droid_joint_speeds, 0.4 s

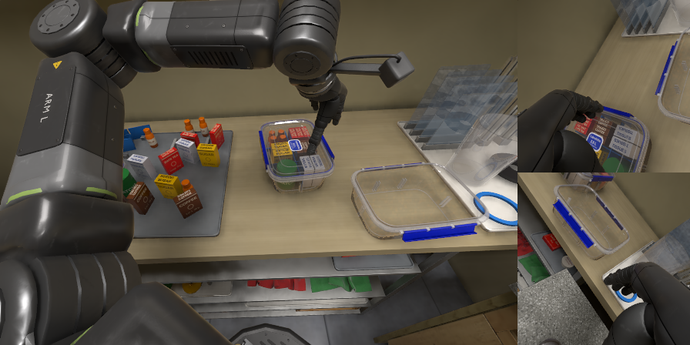R joints 95 76 -75 88 117 -80 -47, 460 -399 1021, 0 0 -100, 50 86 0, 96, tips 15 -12 123, 21 106 124, 4 106 125, -13 107 122, -28 104 102. L joints 125 44 -99 117 80 -80 74, 464 141 1075, 0 0 -100, -100 0 0, 96, tips 15 12 123, 21 -106 124, 4 -106 125, -13 -107 122, -28 -104 102. Torso joints 253. Base. Head 34 43. Camera 98 44 1342, 56 40 -73, 55 -83 -4

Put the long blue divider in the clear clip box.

[0.00, 0.00, 0.00, 0.00, 0.00, 0.00, 0.00, 0.00, 0.000, 0.000, 0.000, 0.000, 0.000, 0.000, 0.000, 0.000, 0.000, 0.000, 0.000, 0.000, 0.000, 0.000, 0.000, -0.04, 0.14, -0.03, -0.08, -0.05, 0.02, -0.15, 0.08, 0.000, -0.023, 0.003, 0.000, 0.023, 0.003, 0.000, 0.025, 0.000, 0.000, 0.026, 0.000, 0.000, 0.017, 0.009, 0.000, 0.000, 0.000, 0.000, 0.00, 0.00]
